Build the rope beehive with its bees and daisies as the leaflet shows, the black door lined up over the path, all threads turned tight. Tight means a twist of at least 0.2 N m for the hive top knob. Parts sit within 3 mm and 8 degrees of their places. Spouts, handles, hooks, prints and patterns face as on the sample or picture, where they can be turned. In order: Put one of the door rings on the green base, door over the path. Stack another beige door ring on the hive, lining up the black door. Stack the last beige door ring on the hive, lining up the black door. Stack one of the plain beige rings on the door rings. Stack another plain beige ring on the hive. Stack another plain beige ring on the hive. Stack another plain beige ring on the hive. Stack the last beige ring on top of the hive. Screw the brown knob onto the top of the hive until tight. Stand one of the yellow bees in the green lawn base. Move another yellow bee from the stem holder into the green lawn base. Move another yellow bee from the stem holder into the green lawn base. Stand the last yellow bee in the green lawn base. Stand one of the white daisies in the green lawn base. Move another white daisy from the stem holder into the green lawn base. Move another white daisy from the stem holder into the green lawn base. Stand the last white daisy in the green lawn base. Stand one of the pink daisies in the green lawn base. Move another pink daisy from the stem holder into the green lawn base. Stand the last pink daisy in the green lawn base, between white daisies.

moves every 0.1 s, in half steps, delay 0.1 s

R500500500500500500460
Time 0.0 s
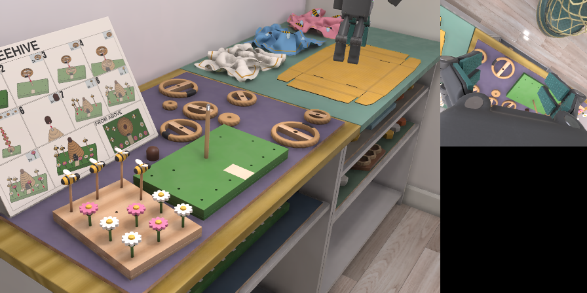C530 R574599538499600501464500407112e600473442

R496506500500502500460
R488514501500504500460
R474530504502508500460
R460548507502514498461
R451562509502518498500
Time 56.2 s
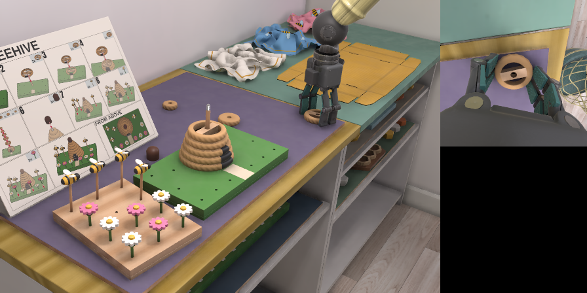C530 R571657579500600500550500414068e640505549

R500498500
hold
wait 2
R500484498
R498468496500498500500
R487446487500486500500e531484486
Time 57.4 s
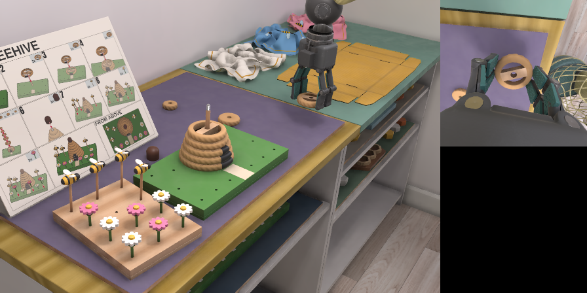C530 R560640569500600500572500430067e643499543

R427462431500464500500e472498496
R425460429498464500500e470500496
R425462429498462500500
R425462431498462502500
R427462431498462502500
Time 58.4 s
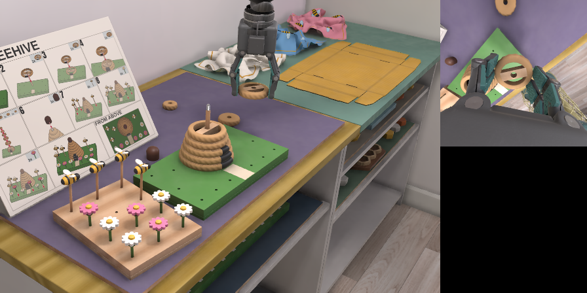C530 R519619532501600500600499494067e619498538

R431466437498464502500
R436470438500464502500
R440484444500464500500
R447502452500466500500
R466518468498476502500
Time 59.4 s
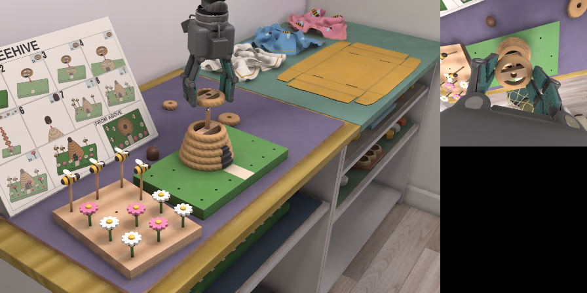C530 R498616513500600500593501538067e602502534

hold
hold
R502504498
R502510498
R502518498
R500524498
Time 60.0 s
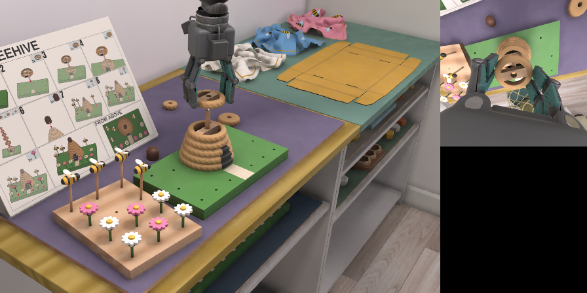C530 R498618513500600500593500537067e601503535

R500522498
R500516500
R500508500
hold
R500500498
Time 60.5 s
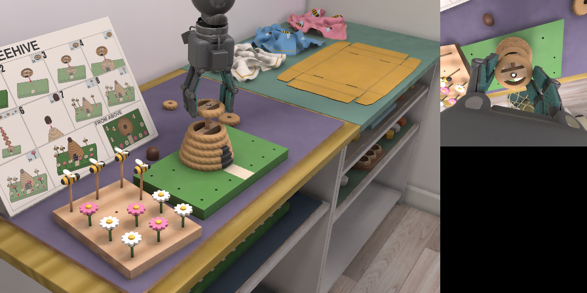C530 R498622513500600500593500537067e600504535

hold
R500502500
R500510500
R500522498
R500536498e484514505
R500542500e482518507
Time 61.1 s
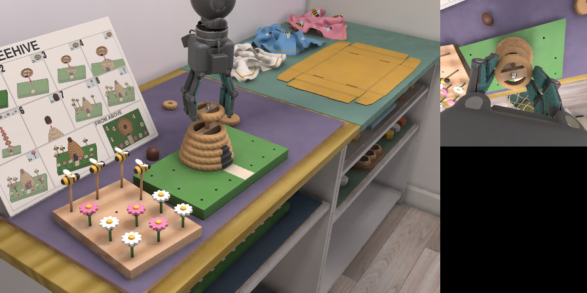C530 R498626513500600500593500537067e598506535

R500534500e484514505
R500520500
R500506498
hold
R500502500
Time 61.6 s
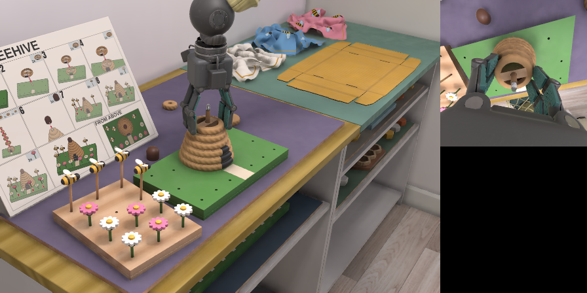C530 R498632513500600500593500537067e595508536

hold
R500502500500500500512
hold
hold
hold
hold
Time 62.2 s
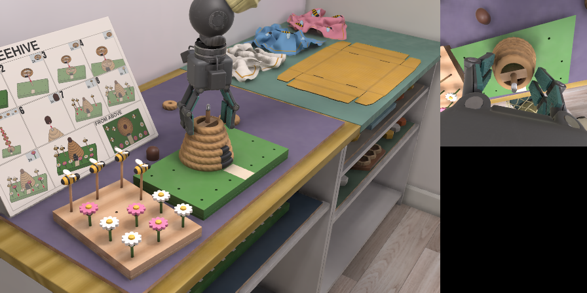C530 R498633513500600500593500537080e595508536

hold
R500484500
R502464500
R502436498
R500416504
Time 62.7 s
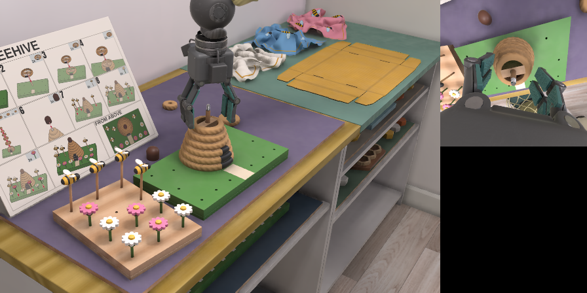C530 R498625513500600500593500537080e599505535

R508426535
R517454571500498500489
R523494595e543524545
R523524601e534536550
R523542599500498498500e525538546
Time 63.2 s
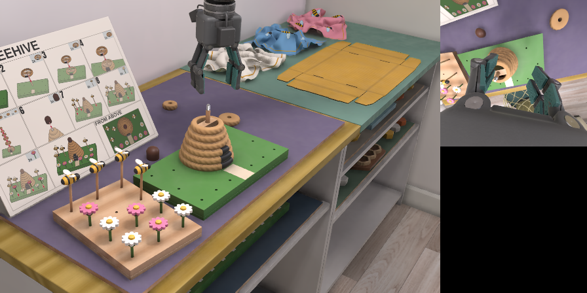C530 R503617531500600499592501538069e611507544

R523548597e521538543
R523552595502498500500e519540541
R523556593e519542541
R520560589502498500500
R520568583
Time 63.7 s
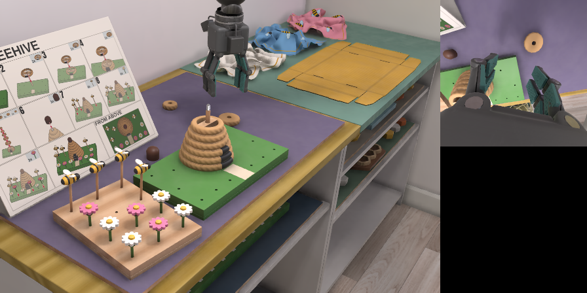C530 R509632557500600499592500540069e616519555

R517574569
R514576551500498502500
R506562530
R503542510
R500518498502500500500
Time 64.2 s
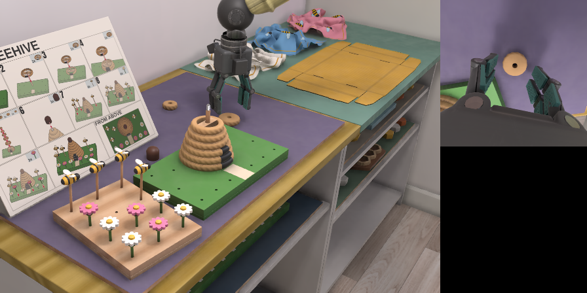C530 R512649569500600499591501541069e615528561

hold
hold
hold
R500512504
R500524506
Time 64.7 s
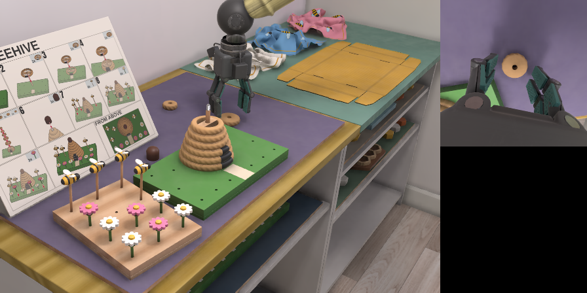C530 R512651569500600500591500541069e614529561

R500530504
R500526502e492516507
R500514500e496512506
R500504498
hold
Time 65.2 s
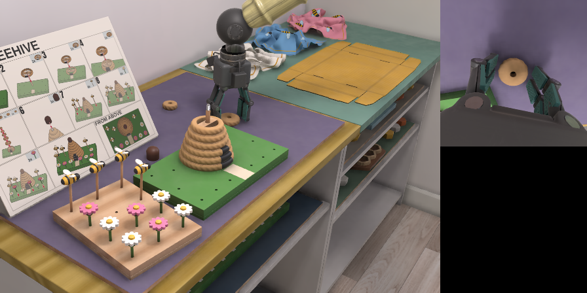C530 R512656570500600500591500541069e612532562

R500498498500500500474
hold
hold
hold
hold
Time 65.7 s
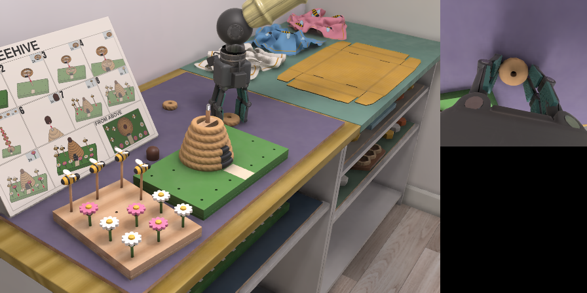C530 R512656570500600500591500541055e612532562

hold
R500486500
R500470496
R497446482500498500500
R492428465502494500500
R488422445502492500500
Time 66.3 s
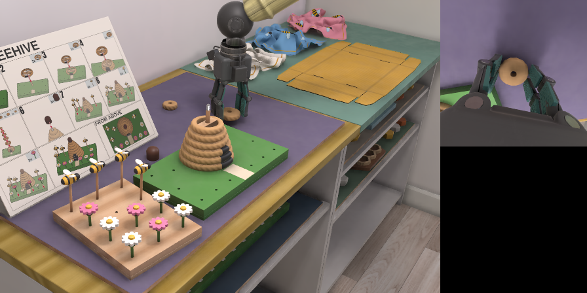C530 R512646567499600500590500543055e615526560

R483426431500492498500e502462476
R483430423500490498500
R480434421498490500500
R480434417498492500500
R482436415500492500500
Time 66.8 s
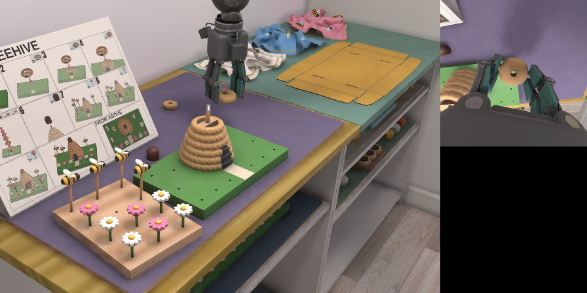C530 R507629549500600500587500550055e614515552

R480438415500490498500
R480442415498488498500e486474471
R480444413498488500500e486476471
R480454411500488500500e482474467
R480478415500488500500
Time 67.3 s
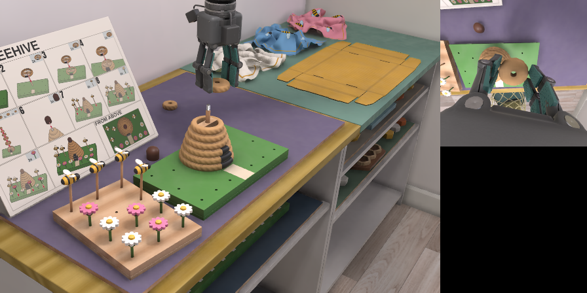C530 R501613526500600500581500558055e609506542

R483506425498490500500
R489524457498494500500
R497526486
R500516498
R500506500
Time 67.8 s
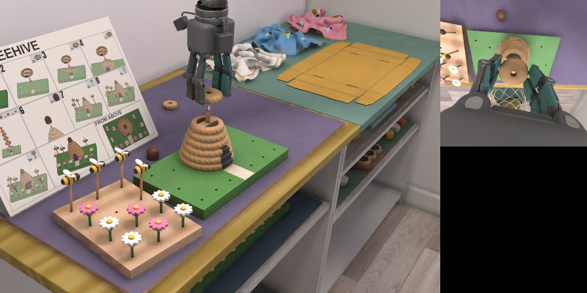C530 R498615513500600500578500563055e604506539

hold
hold
R500504500
R500508500
R500516500
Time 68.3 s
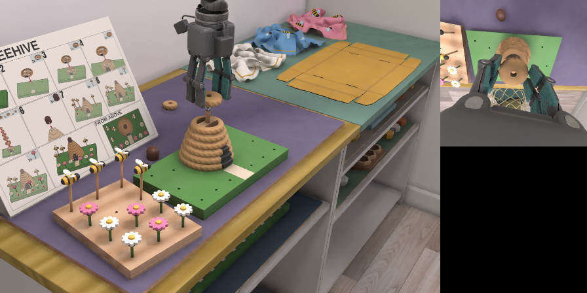C530 R498616513500600500578500563055e603506539

R500522500
R500524500
R500518498
R500508498
hold
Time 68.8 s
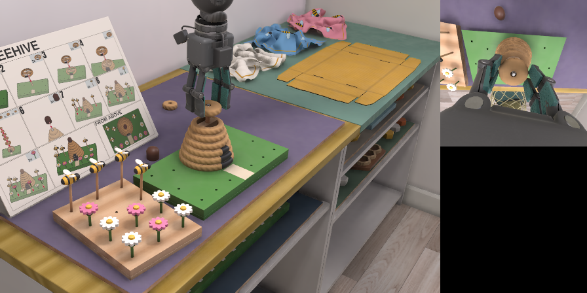C530 R498621513500600500578500563055e601508539

hold
R500508500
R500516500
R500522500
R502524500
R502520498
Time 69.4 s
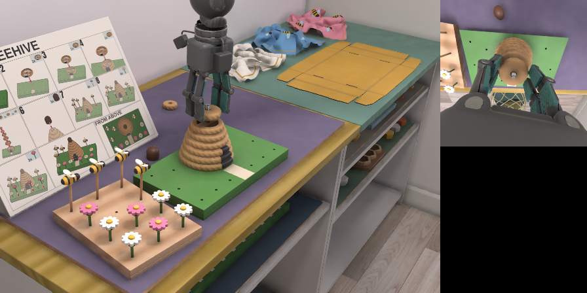C530 R498626513500600500577500563055e599509539

R500514498
hold
hold
R500502500500500500512
hold
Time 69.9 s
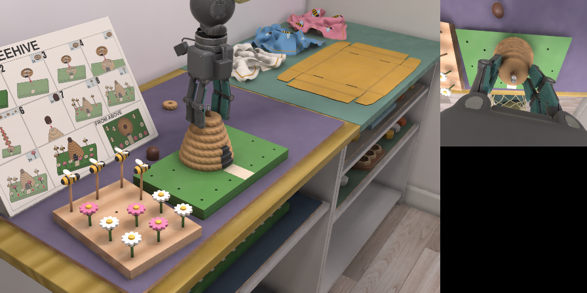C530 R498627513500600500577500563055e599509539

hold
hold
hold
hold
R500484498
R498466500
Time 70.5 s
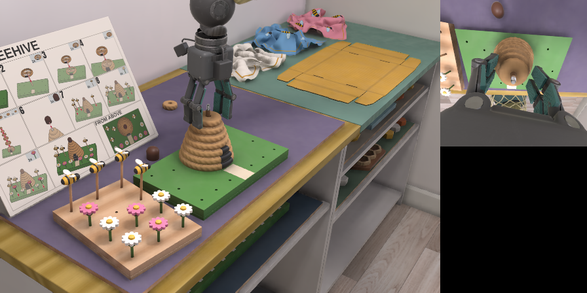C530 R498628513500600500577500563067e599509539

R496438506e524488502
R493424519e530488506
R484446553e519504513
R470482584500500500484e502524522
R463516601e486538529
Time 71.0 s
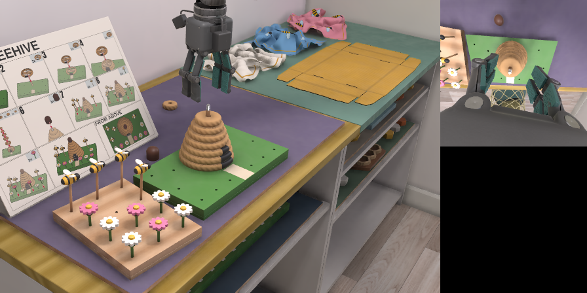C530 R496613521500600500577500563067e604509542

R463532601e480544529
R467540597
R467546595
R467548597
R467548597
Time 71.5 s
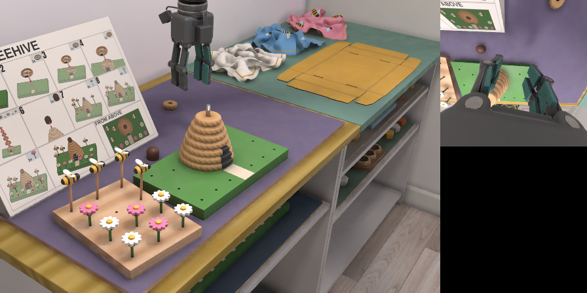C530 R485624551500600499577500563051e597522549

R467548597
R467550595
R466554593
R468556590
R470558582
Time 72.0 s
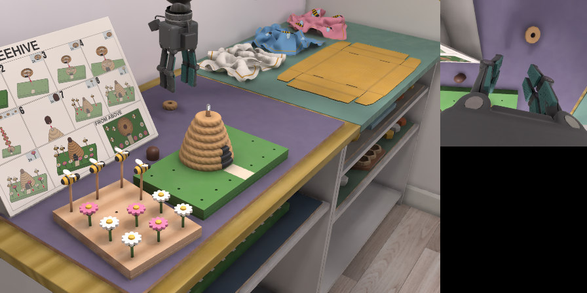C530 R478636574500600499577500563051e587538554

R473560570e465566510
R483550543
R493538521
R498518504
hold
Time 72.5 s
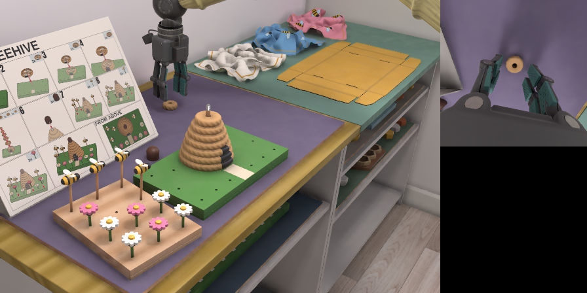C530 R474649588500600500577500563051e581549555

hold
hold
R498510500
R496524502
R498530502
